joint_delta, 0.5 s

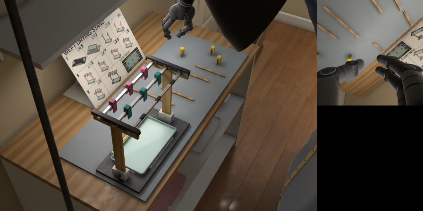R joints 132 57 -128 99 -74 8 93, 814 -525 222, 27 -6 -96, 80 57 19, 26, tips 0 -25 177, 15 24 178, -15 24 178. Torso joints 628. Base. Camera 248 908 1318, 29 -64 -71, -91 -41 0

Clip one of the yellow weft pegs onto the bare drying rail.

R436545470457537415593501i500500500m500500499 B500500500
